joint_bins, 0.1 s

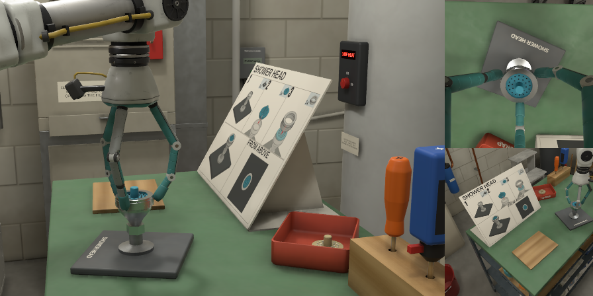R joints 118 65 -98 96 -81 99 153, 535 -330 940, 0 0 -100, 52 85 0, 58, tips 0 -35 199, 31 16 199, -30 19 199. Torso joints 231. Camera 403 -1213 1212, 29 93 -22, 95 -30 0

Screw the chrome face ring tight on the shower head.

130 129 130 129 128 129 126 107 128 123 128 133 131 128 123 130 128 128
